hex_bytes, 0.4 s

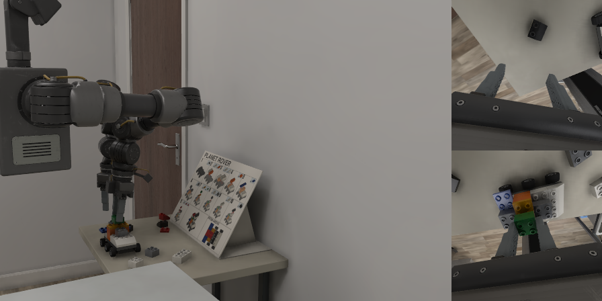R -341 465 1495, -12 99 -7, 52 0 -86, 31. L -406 479 1682, 0 100 0, -23 0 -97, 71. Base. Camera 571, 0 16 99, 100 -1 0

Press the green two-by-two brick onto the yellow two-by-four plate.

8137FB87D80280080DD2E8008008008008008005B2800800800
